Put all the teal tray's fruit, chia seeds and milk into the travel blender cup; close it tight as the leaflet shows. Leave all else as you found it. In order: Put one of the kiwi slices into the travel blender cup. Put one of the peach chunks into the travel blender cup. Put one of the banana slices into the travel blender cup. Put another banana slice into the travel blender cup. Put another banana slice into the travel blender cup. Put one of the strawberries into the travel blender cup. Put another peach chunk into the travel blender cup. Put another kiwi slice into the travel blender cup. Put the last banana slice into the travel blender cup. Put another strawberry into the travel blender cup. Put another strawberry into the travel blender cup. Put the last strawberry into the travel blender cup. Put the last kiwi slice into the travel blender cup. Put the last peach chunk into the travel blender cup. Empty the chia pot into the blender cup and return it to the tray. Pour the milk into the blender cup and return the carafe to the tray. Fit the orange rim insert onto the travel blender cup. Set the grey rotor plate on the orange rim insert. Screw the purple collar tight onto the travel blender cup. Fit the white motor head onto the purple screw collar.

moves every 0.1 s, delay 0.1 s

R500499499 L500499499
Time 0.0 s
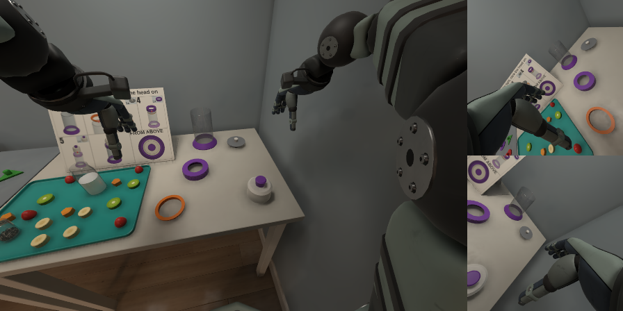C540 R535549348501600501476500597081t513490603i518589604m503590605r489590602e530509258 L444546315499600500524500403081t513510603i518411604m503411605r489410602e421512235 E486539

R500498499 L500498499
R500494499e500494501 L501494499e500494501
R501487499e500487501 L501488499e500487501
R501482499e500482501 L501482499e499482501
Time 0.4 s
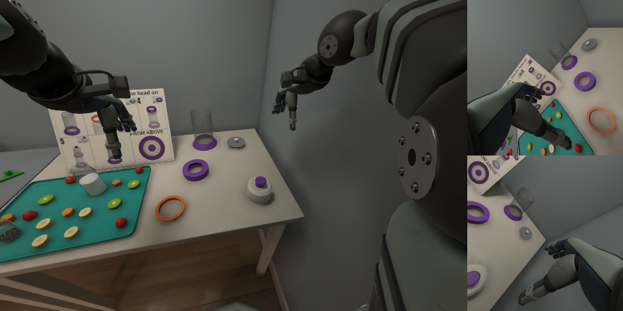C540 R535549348501600500476500597081t513490603i518589604m503590605r489590602e531510258 L444546315499600500524500403081t513510603i518411604m503411605r489410602e421513235 E486539

R501478499e501480501 L500477498e501480501
R500474499e503479501 L500473499e504479501
R500475499e502480501 L500476499e503479501
R501479499e500480501 L501479499e500480501
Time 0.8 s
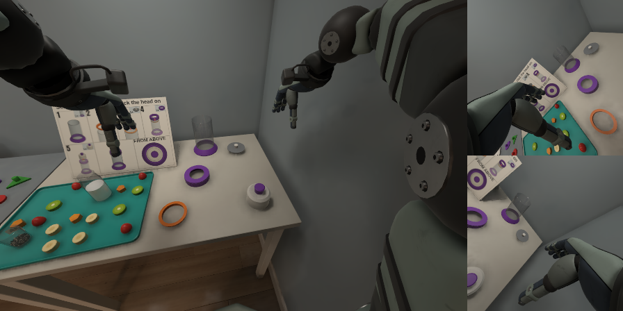C540 R535547348501600500476500597081t513490603i518589604m503590605r489590602e531510258 L444544315499600500524500403081t513510603i518411604m503411605r489410602e422513235 E486539

R500480499e499480501 L500480499e500480501
R500479499e499480501 L500479499e500480501
R500479498e500480501 L501479499e500480501
R500479499e500480501 L501479499e500480501
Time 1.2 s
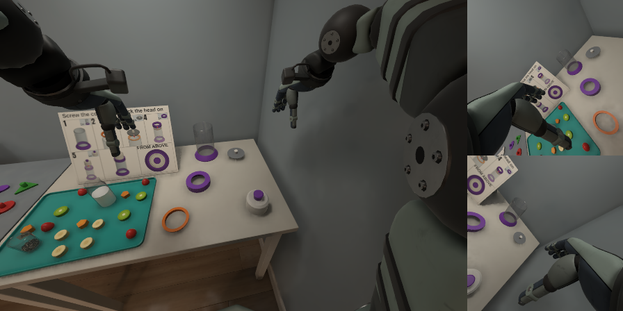C540 R535547348501600500476500597081t513490603i518589604m503590605r489590602e531510258 L444544315499600500524500403081t513510603i518411604m503411605r489410602e422513235 E486539

R501479499e500480501 L500479499e500480501
R501479499e500480501 L500479499e500480501
R500480499e500480501 L501481499e500480501
R500480499e500480501 L501480498e500480501
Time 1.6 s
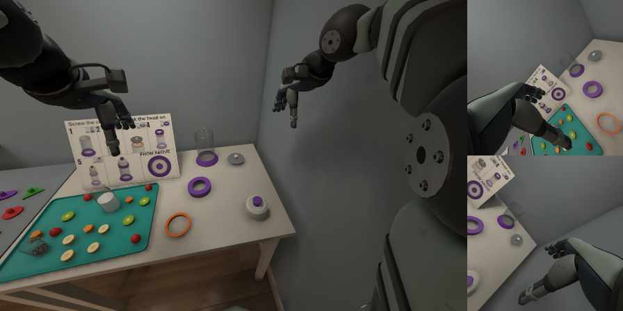C540 R535547348501600500476500597081t513490603i518589604m503590605r489590602e531510258 L444544315499600500524500403081t513510603i518411604m503411605r489410602e422513235 E486539

R501479499e500480501 L500479498e500480501
R501480498e500481501 L500480499e500481501
R500481498e499481501 L500480499e500481501
R500482499e499481501 L500482499e499481501
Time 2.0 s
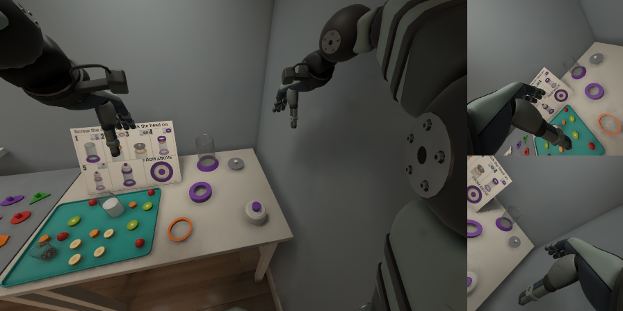C540 R535547348501600500476500597081t513490603i518589604m503590605r489590602e531510258 L444544315499600500524500403081t513510603i518411604m503411605r489410602e422513235 E486539

R500486499e497481502 L501486499e496482501
R500491499e497488502 L501492499e496488502
L500497499
hold
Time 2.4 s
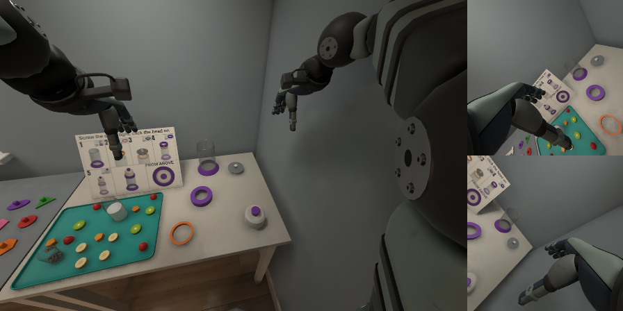C540 R535549348501600500476500597081t513490603i518589604m503590605r489590602e530510258 L444546315499600500524500403081t513510603i518411604m503411605r489410602e421512235 E486539

hold
hold
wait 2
Ri501500500r500487501
Ri502500500m501500500r500463494
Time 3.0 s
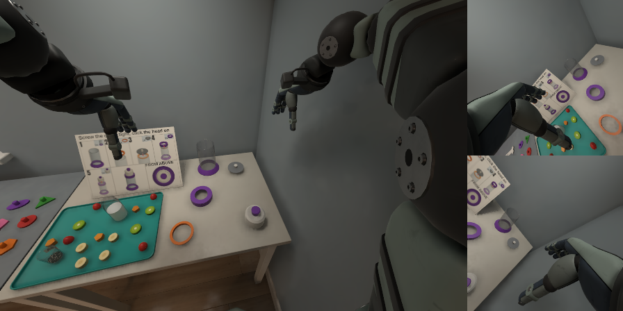C540 R535549348501600500476500597081t513490603i518589604m503590605r489590602e530509258 L444546315499600500524500403081t513510603i518411604m503411605r489410602e421512235 E486539

Rm502500500r502447471
Rr502457456
Rr502481462
Rr501496481
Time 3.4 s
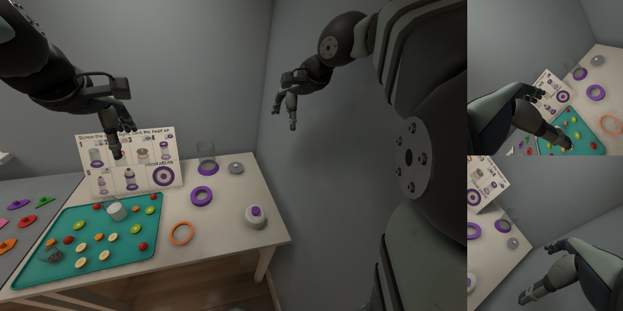C540 R535549348501600500476500597081t513490603i520589604m505590605r491537578e530509258 L444546315499600500524500403081t513510603i518411604m503411605r489410602e421512235 E486539

Rr500499494
Rr500499496
L492502501
L482507505e493502497
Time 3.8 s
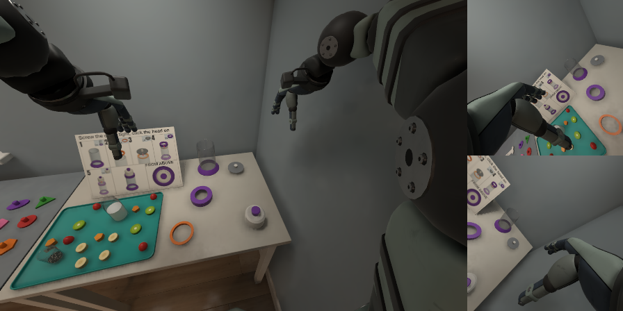C540 R535549348501600500476500597081t513489603i520589604m505590605r491533558e530509258 L444546315499600500524500403081t513510603i518411604m503411605r489410602e421512235 E486539

L471515507e484506496
L463523506
L461530502
L461535497e462523497
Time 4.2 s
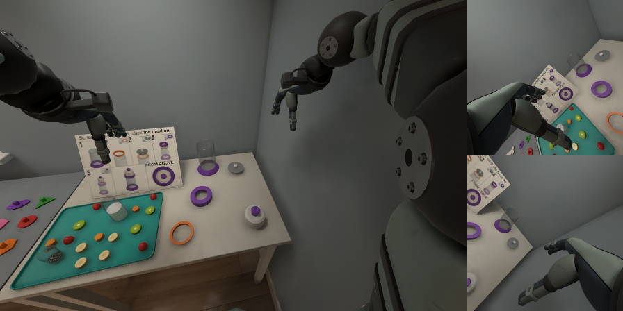C540 R535549348500600500476500597081t513489603i520589604m505590605r491533556e530509258 L432552318499600500524500403081t513510603i518411604m503411605r489410602e414515234 E486539

L466538492
L470540489
L474540486501500500500
L477539485
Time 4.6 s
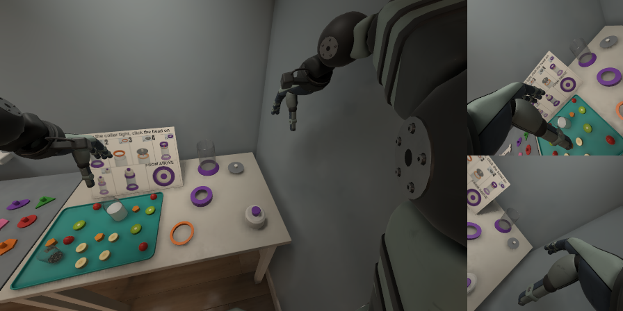C540 R535549348501600500476500597081t513489603i520589604m505590605r491533556e531509258 L417570316500600500524500403081t513510603i518411604m503411605r489410602e399525231 E486539

L483531487
L489521490
L495511494
hold
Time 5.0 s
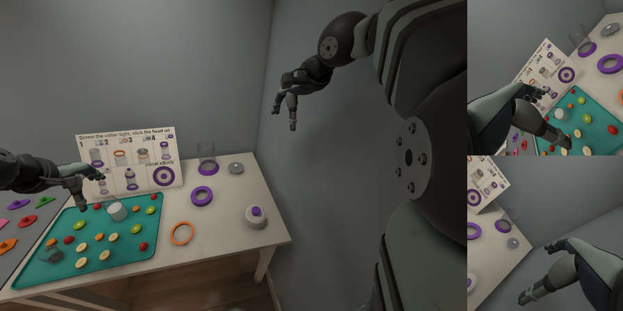C540 R535549348501600500476500597081t513489603i520589604m505590605r491533556e531509258 L408584311500600501524501403081t513510603i518411604m503411605r489410602e389535226 E486539

L502499499
R502500499
hold
hold
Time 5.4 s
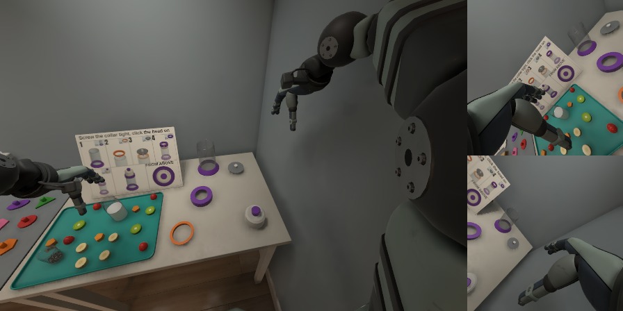C540 R535549348501600500476500597081t513489603i520589604m505590605r491533556e531509258 L408585310500600500524501403081t513510603i518411604m503411605r489410602e388536225 E486539

hold
L502498498
hold
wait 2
B501501502
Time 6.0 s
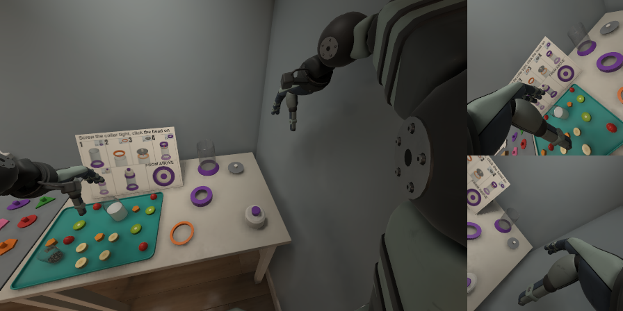C540 R535549348501600500476500597081t513489603i520589604m505590605r491533556e531509258 L408585310500600500524501403081t513510603i518411604m503411605r489410602e389535225 E486539

B505507511
B510517526
B516527541
B520535553
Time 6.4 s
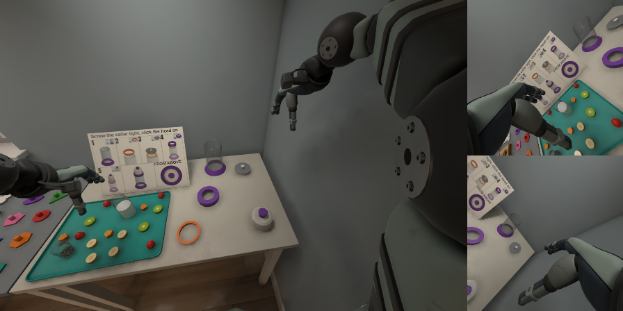C540 R534549348500600501476499597081t513489603i520589604m505590605r491533556e530509257 L407584310499600500524501403081t513510603i518411604m503411605r489410602e388535227 E486539

B523541561
B525545567
B527547570
B525545568
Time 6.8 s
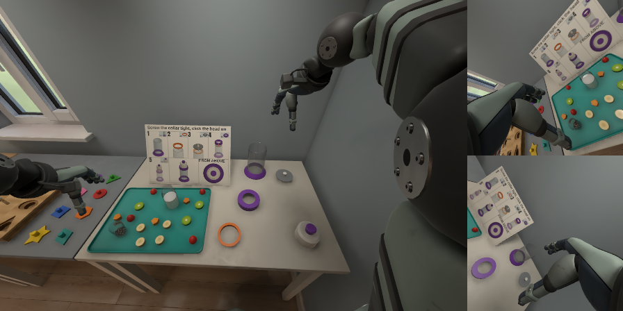C540 R535549348501600500476500597081t513489603i520589604m505590605r491533556e535509256 L408585310500600500524500403081t513510603i518411604m503411605r489410602e392535227 E486539

B523542564
B521537557
L502498498500500500500 B517529545
B513521533
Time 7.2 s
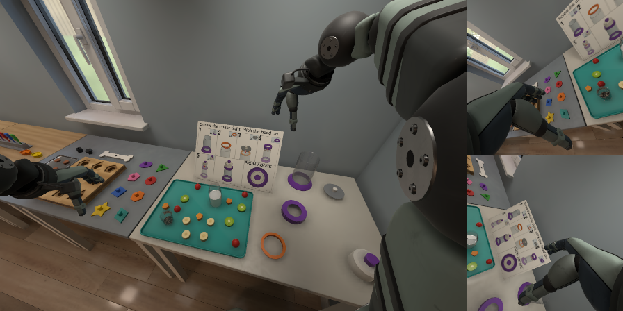C540 R535549347501600500476500597081t513489603i520589604m505590605r491533556e535509256 L408585310500600500524500403081t513510603i518411604m503411605r489410602e392535226 E486539

B507512518
hold
hold
hold
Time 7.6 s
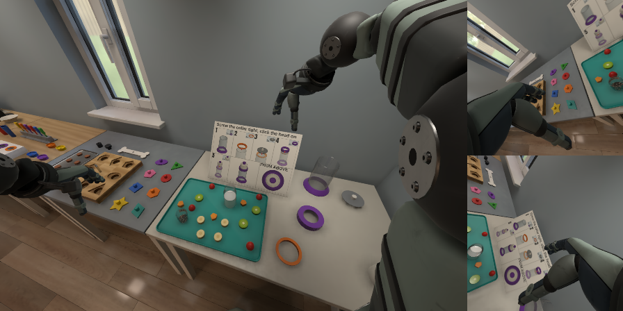C540 R536549348501600500476500597081t513489603i520589604m505590605r491533556e532509257 L409585310500600500524500403081t513510603i518411604m503411605r489410602e390535225 E486539

hold
hold
hold
L501499499
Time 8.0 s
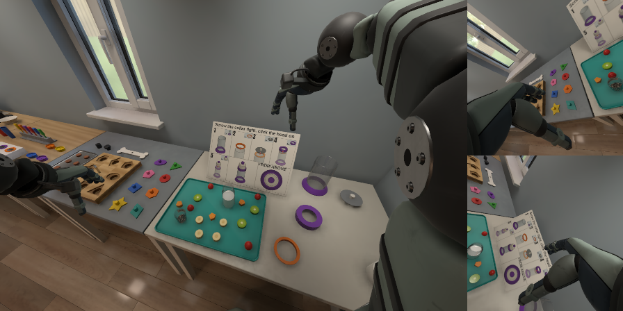C540 R535549348501600500476500597081t513489603i520589604m505590605r491533556e531509258 L408585310500600500524500403081t513510603i518411604m503411605r489410602e389536225 E486539

hold
hold
hold
E497506
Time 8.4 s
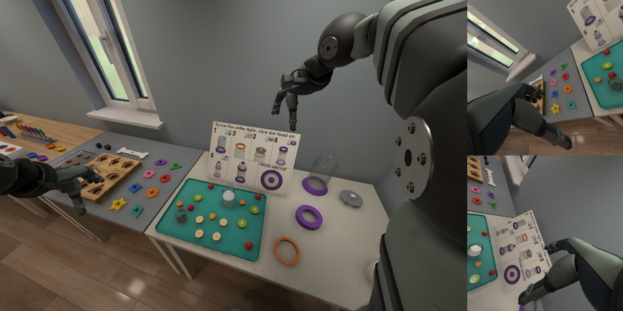C540 R535549348501600500476500597081t513489603i520589604m505590605r491533556e530509258 L408585310500600500524500403081t513510603i518411604m503411605r489410602e388535225 E486539

E489526
E479548
E474558
E479547
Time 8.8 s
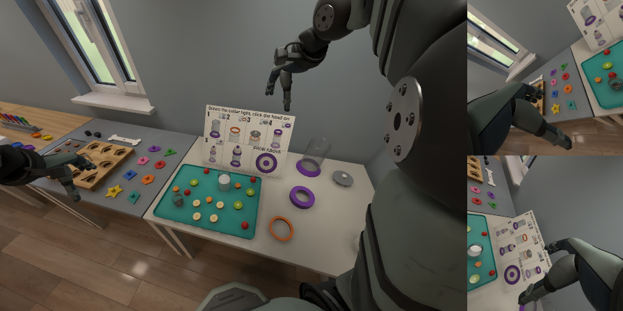C547 R528546351501600500471500596081t513489603i520589604m505590605r491533556e529507261 L403582306500600500529500404081t513510603i518411604m503411605r489410602e389533220 E483547

hold
hold
hold
hold
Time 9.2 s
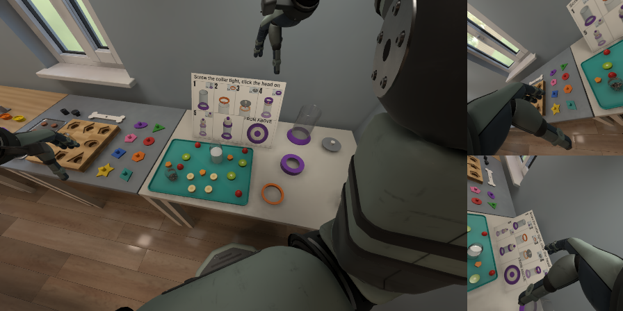C554 R521544354501600501465500594081t513489603i520589604m505590605r491533556e527504264 L399579302500600500535500406081t513510603i518411604m503411605r489410602e390530215 E480554

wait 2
R500514498500499500500t500501500i500497501m500499500
R497530497500498500500t500504501i500493501m500496500
R495544497500497500500t500507501i500490501m500492500e491503499
R495552497500496500500t500508501i500489500m500490500e498501500
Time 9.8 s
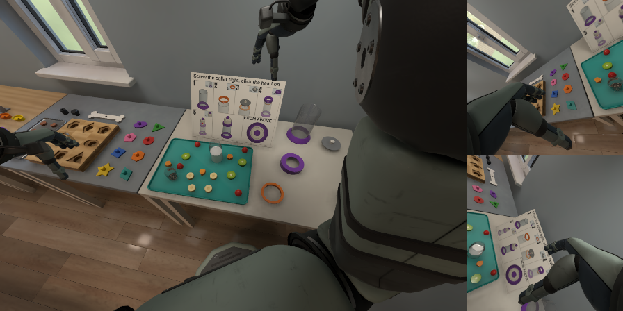C554 R520550353501600500464500593081t513491604i520586605m505588605r491533556e524505264 L399579302500600500535500406081t513510603i518411604m503411605r489410602e389530215 E480554

R495557495500496500500t500507501i500496500m500490500e500501504
R495559495500496500500t500505500i500497500m500495500
R494560495500495501500t500504500m500496500e498504519
R493560496500495501500t500504500e509502524
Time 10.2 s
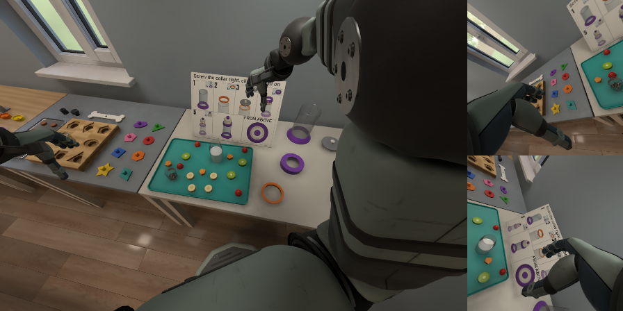C554 R517575352501600500458500591066t513499605i520577605m505577605r491533556e522506265 L399579302500600500535500406081t513510603i518411604m503411605r489410602e389530215 E480554

R494558496500496500500t500505501i500497500m500496500e507505528
R495559495500497500500t501519500i500490500m500490499r500500498e505509534
R494560496500497500500t500501500i500499500m500499500r500501500e501515539
R494558496501497500500i500503500m500503500
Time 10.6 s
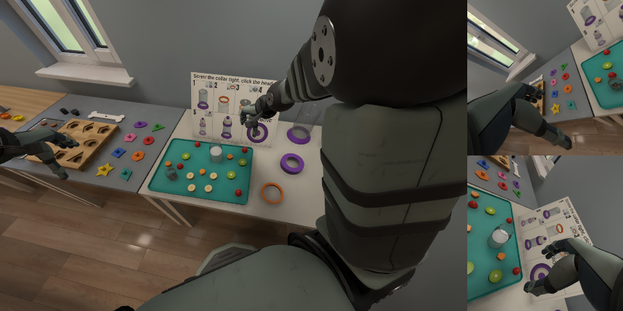C554 R514602350500600500452500588054t513506605i520573606m505573605r491533555e525508278 L399579302500600500535500406081t513510603i518411604m503411605r489410602e390530215 E480554

R494556496501497501500t499491499r500500501
R495551497500496501500m500503500
R498541498500496500500
R500528498500496500500
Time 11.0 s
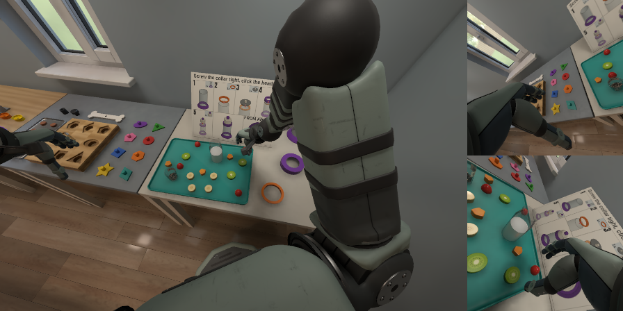C554 R511627349500600500447500585059t513504605i520575606m505575605r491534556e523519295 L399579302500600500535500406081t513510603i518411604m503411605r489410602e390530215 E480554

R500515498
hold
hold
hold
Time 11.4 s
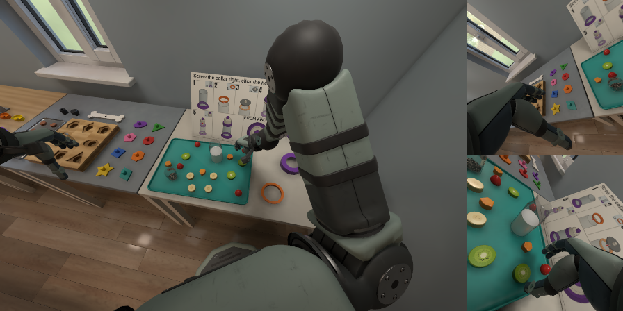C554 R511635348500600500444500583060t512503604i520576606m505575605r491534556e523525301 L399579301500600500535500406081t513510603i518411604m503411605r489410602e390530215 E480554

hold
hold
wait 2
R502499499
hold
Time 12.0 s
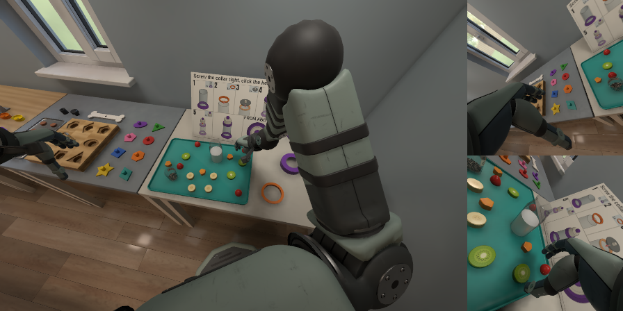C554 R511635349500600500444500583060t512503604i520576606m505575605r491534556e523525301 L399579302500600500535500406081t513510603i518411604m503411605r489410602e390530215 E480554

hold
hold
R501511497
R501522495
R501525496
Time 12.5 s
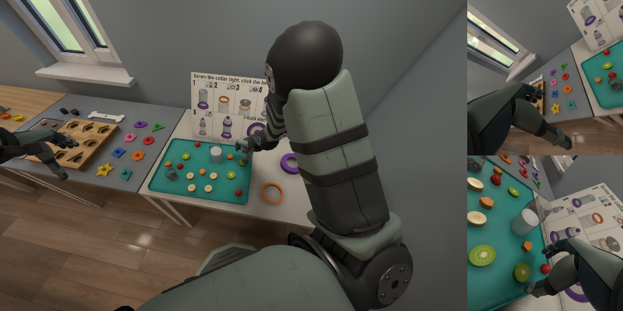C554 R511637348500600500445500583060t512503604i520576606m505575605r491534556e523526302 L399579302500600500535500406081t513510603i518411604m503411605r489410602e390530215 E480554

R501522497
R501512498
hold
R501500499
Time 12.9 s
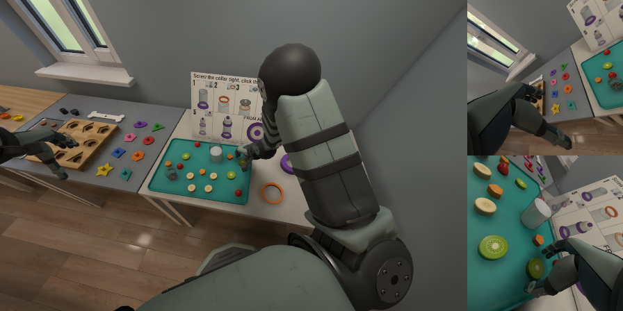C554 R511646347500600500444500583060t512503604i520576606m505575605r491534556e522532307 L399579302500600500535500406081t513510603i518411604m503411605r489410602e390530215 E480554

hold
hold
R501501500
R501503500
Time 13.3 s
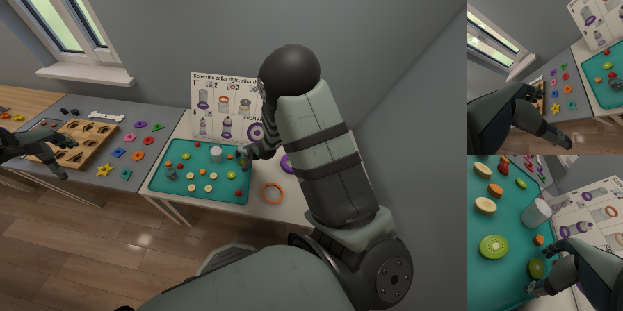C554 R511646347500600500444500583060t512503604i520576606m505575605r491534556e522533308 L399579302500600500535500406081t513510603i518411604m503411605r489410602e390530215 E480554

R501504499
R501504499
R501503499
R501504499
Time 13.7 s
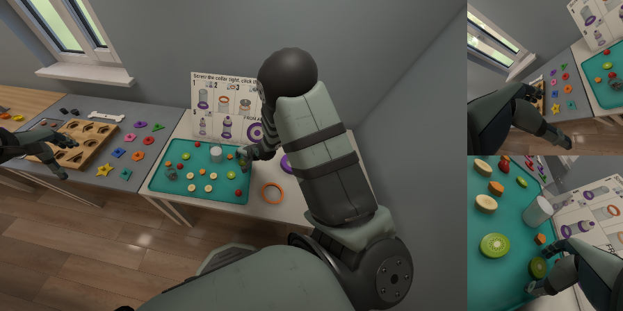C554 R511648347500600500444500583060t512503604i520576606m505575605r491534556e522534309 L399579302500600500535500406081t513510603i518411604m503411605r489410602e390530215 E480554

R501504500
R501504500
R501504499
R501499499
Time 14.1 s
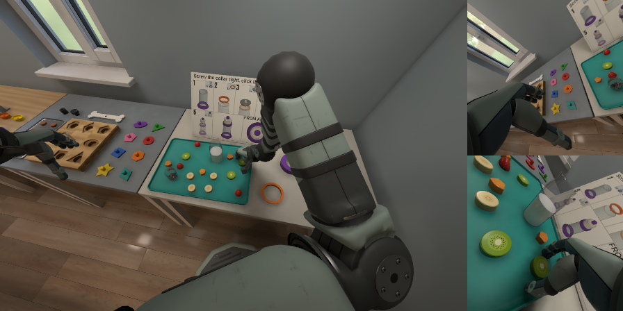C554 R511650347500600500444500583060t512503604i520576606m505575605r491534556e522536310 L399579302500600500535500406081t513510603i518411604m503411605r489410602e390530215 E480554

hold
hold
hold
hold
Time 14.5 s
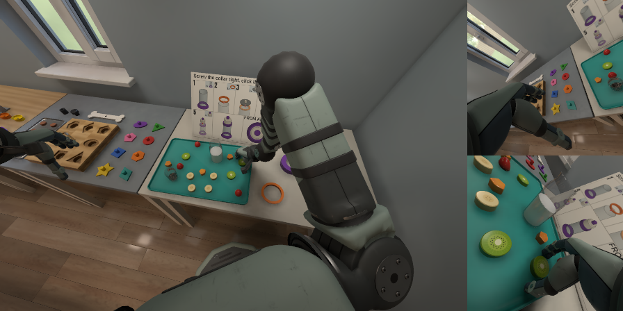C554 R511649347500600500444500583060t512503604i520576606m505576605r491534556e522535310 L399579302500600500535500406081t513510603i518411604m503411605r489410602e390530215 E480554

hold
R501499498
R501499498501499500500t500503500i500499500m500498500
Rt500506500i500496500m500495500
Rt500509500i500492500m500491500
Rt500511500i500490500m500489500
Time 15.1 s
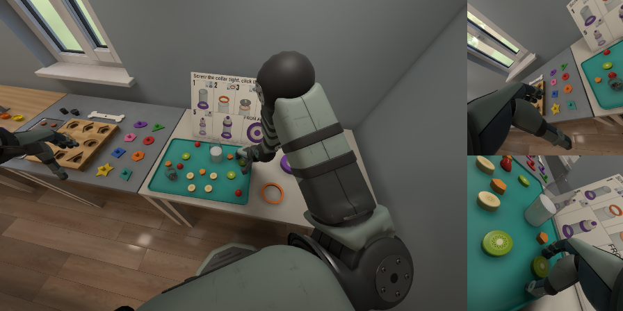C554 R511649347500600501444500583056t513505604i520575606m505574605r491534556e522535309 L399579302500600500535500406081t513510603i518411604m503411605r489410602e390530215 E480554

Rt500512500i500489500m500489500
Rt500503500i500495500m500499500
Rt500504500m500498500r500500499
Rm500498499r500500497
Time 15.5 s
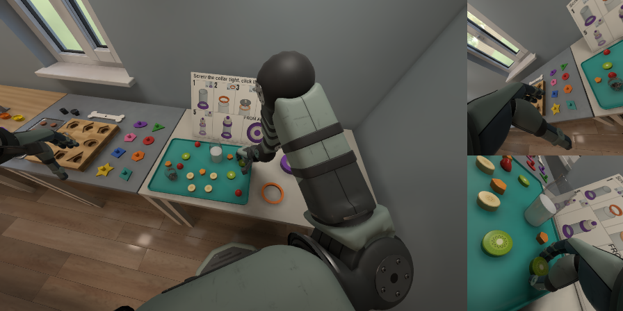C554 R511649347500600501444500583036t513515605i520563606m505565605r491534556e522535310 L399579302500600500535500406081t513510603i518411604m503411605r489410602e390530215 E480554

Ri500499499m500496499
Rt500504499i500498499m500496499
Rr500501498
Rm500497500
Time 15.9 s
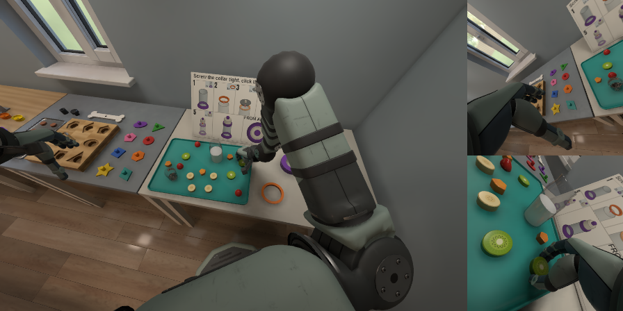C554 R511649347500600501444500583034t513516605i520563605m505563605r491534553e522535310 L399579302500600500535500406081t513510603i518411604m503411605r489410602e390530215 E480554

hold
R501498499
R501489500500501500500
R503478501
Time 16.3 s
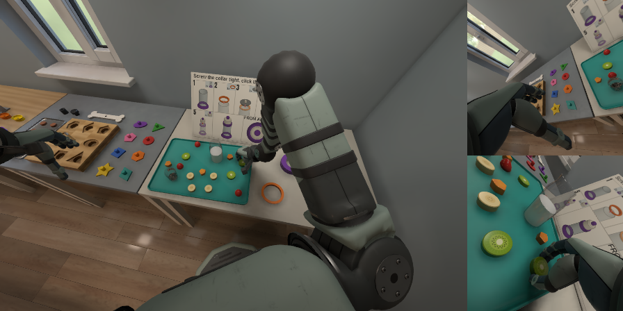C554 R511649347500600500444500583034t513517604i520563605m505563605r491535551e522535309 L399579302500600500535500406081t513510603i518411604m503411605r489410602e390530215 E480554

R509465504500501500500
R516455507
R524451513500501501500
R531453518500502501500
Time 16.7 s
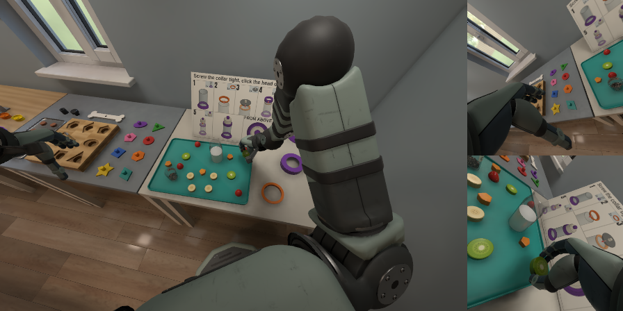C554 R516632350500600501445500584033t513517604i520563605m505563605r491535551e526524302 L399579302500600500535500406081t513510603i518411604m503411605r489410602e390530215 E480554

R537455522500502500500
R540458523
R542463524500501500500
R545466526500502500500
